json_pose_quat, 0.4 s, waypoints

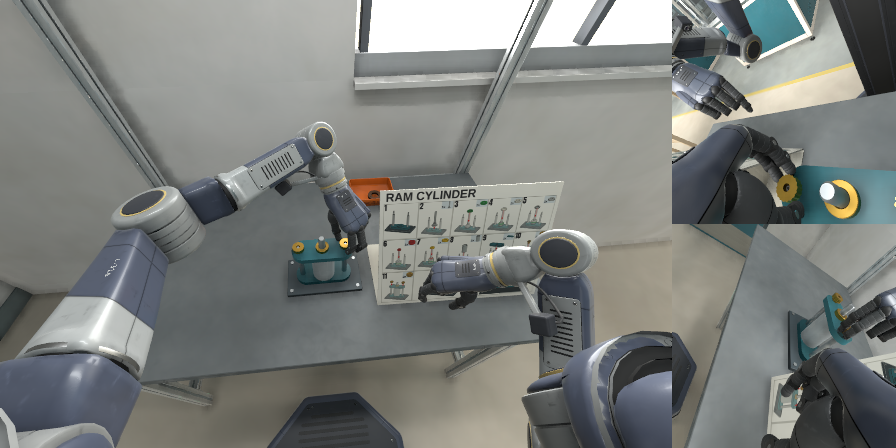R 312 -241 132, 0 0 -100, 34 94 0, 27, tips 15 18 124, 15 76 125, 6 44 74, -10 40 66, -22 39 60. L 467 -59 153, 1 0 -100, 81 59 0, 27, tips 16 -26 124, 24 -68 126, 6 -69 125, -10 -42 56, -22 -42 51. Base. Head -5 50. Camera 110 -8 650, 64 -5 -77, -9 -100 0
{"right": {"position": [0.312, -0.241, 0.132], "rotation": [0.002, -0.171, -0.985, 0.001], "gripper": 0.027, "thumb": [0.015, 0.018, 0.124], "index": [0.015, 0.076, 0.125], "middle": [0.006, 0.044, 0.074], "ring": [-0.010, 0.040, 0.066], "little": [-0.022, 0.039, 0.060]}, "left": {"position": [0.467, -0.059, 0.153], "rotation": [0.003, 0.454, 0.891, 0.001], "gripper": 0.027, "thumb": [0.016, -0.026, 0.124], "index": [0.024, -0.068, 0.126], "middle": [0.006, -0.069, 0.125], "ring": [-0.010, -0.042, 0.056], "little": [-0.022, -0.042, 0.051]}, "base": [0.000, 0.000, 0.000], "head": [-0.086, 0.872]}

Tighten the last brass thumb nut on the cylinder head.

{"right": {"index": [0.014, 0.076, 0.125], "little": [-0.021, 0.039, 0.060]}, "left": {"position": [0.466, -0.060, 0.154], "rotation": [0.002, 0.454, 0.891, 0.002], "gripper": 0.034, "thumb": [0.015, -0.023, 0.124], "index": [0.024, -0.072, 0.126], "middle": [0.006, -0.071, 0.125], "ring": [-0.010, -0.041, 0.062], "little": [-0.021, -0.040, 0.058]}}
